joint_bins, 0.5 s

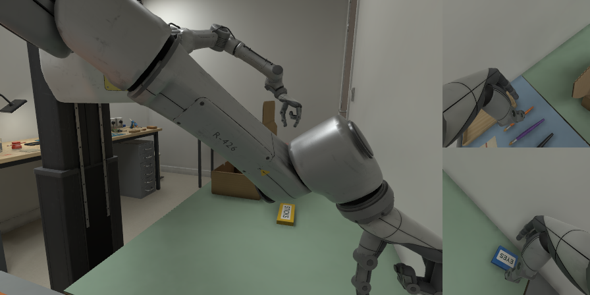R joints 65 50 -98 82 37 -28 70, 748 -243 73, 0 0 -100, 97 26 0, 50, tips 11 5 134, 16 96 136, 7 47 80, -11 44 71. L joints 77 104 -109 95 139 -25 -35, 503 633 221, -2 -14 -99, -98 18 0, 16, tips 15 -28 134, 16 -74 135, 7 -47 80, -11 -43 71. Torso joints 809. Base. Camera 630 -623 344, -35 92 -19, 94 35 0

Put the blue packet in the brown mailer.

114 111 128 94 129 151 114 123 128 128 128 128 128 128 128 128 128 128 128 128 128 128 128 128 128 128 128 41 128 128 128 128 128 128 128 128 128 128 128 128 128 128 128 128
